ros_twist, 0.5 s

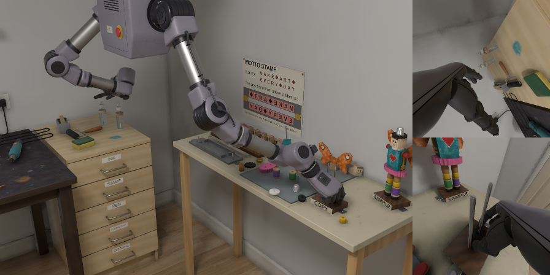R 395 -627 834, 39 18 -90, 26 -96 -8, 15, tips 14 26 124, 22 67 126, 5 45 63, -12 43 56, -28 40 51. L 23 483 1012, -69 59 -42, -71 -66 24, 96, tips 15 12 123, 26 -105 124, 5 -106 125, -16 -106 122, -40 -102 103. Base. Camera -752 -1592 1643, 51 78 -37, 83 -56 -3

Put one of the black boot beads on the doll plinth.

right_twist: {linear: {x: -0.018, y: 0.004, z: 0.030}, angular: {x: 0.00, y: 0.05, z: -0.16}}
right_gripper: {position: 0.030}
right_thumb: {thumb_x: 0.002, thumb_y: -0.014, thumb_z: 0.000}
right_index: {index_x: 0.002, index_y: 0.019, index_z: -0.001}
right_middle: {middle_x: 0.000, middle_y: -0.003, middle_z: 0.019}
right_ring: {ring_x: 0.000, ring_y: -0.003, ring_z: 0.018}
right_little: {little_x: 0.001, little_y: -0.005, little_z: 0.013}
left_twist: {linear: {x: 0.000, y: 0.000, z: 0.000}, angular: {x: 0.00, y: 0.00, z: 0.00}}
left_gripper: {position: 0.096}
left_thumb: {thumb_x: 0.000, thumb_y: 0.000, thumb_z: 0.000}
left_index: {index_x: 0.000, index_y: 0.000, index_z: 0.000}
left_middle: {middle_x: 0.000, middle_y: 0.000, middle_z: 0.000}
left_ring: {ring_x: 0.000, ring_y: 0.000, ring_z: 0.000}
left_little: {little_x: 0.000, little_y: 0.000, little_z: 0.000}
cmd_vel: {linear: {x: 0.000, y: 0.000}, angular: {z: 0.000}}
